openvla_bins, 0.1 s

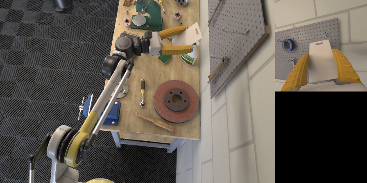R 206 -212 936, 99 -15 -1, 13 88 -45, 78. Camera 2350, 1 -40 -92

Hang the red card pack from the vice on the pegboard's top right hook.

135 127 121 131 131 140 172
